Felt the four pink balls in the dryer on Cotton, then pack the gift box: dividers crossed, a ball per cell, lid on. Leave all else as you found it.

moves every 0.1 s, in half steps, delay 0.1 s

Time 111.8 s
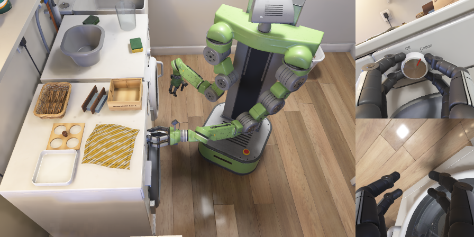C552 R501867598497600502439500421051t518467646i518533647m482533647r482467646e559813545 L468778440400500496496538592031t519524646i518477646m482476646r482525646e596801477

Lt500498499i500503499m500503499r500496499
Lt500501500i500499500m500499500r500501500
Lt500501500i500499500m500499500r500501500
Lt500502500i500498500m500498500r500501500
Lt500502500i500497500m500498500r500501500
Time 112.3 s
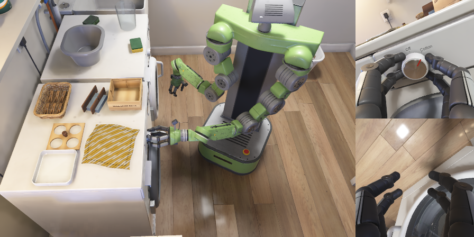C552 R501867598497600502439500421051t518467646i518533647m482533647r482467646e559813545 L469778440400500496496538592034t519525646i518476646m482474646r482528646e596800477

L502498501t500506500i500493500m500495500r500504500
Lm500494500r500505500
Lt500505501i500495501r500505500
Li500497501
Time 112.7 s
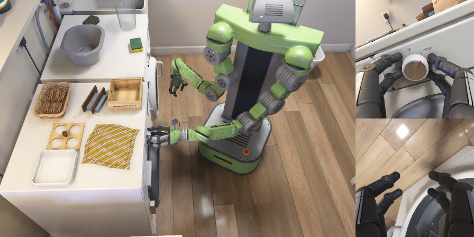C552 R501867598497600502439500421051t518467646i518533647m482533647r482467646e559813545 L468777440400500496496538592046t519531646i518469646m482468646r482533646e596800477

Lr500501500
hold
Lr500499500
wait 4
L503500499
hold
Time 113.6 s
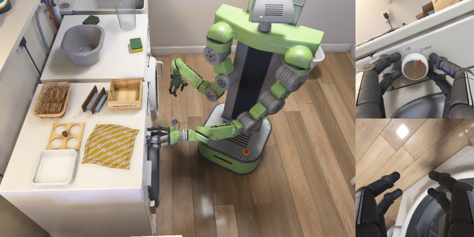C552 R501867598497600502439500421051t518467646i518533647m482533647r482467646e559813545 L469778440400500496496538592049t519533647i518468647m482467646r482533646e596800477

hold
hold
L520496502t500506500i500494500m500495500r500505500
L539498508m500494500r500506500
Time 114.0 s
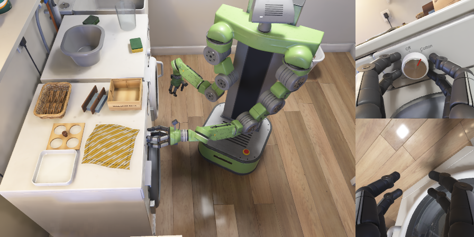C552 R501867598497600502439500421051t518467646i518533647m482533647r482467646e559813545 L470778440400500496496538592051t519534647i518467647m482466646r482534646e597801477

L555500529504504493500i500494500
L555504552510506487500
L534506577516510479500
L511510594519512474500
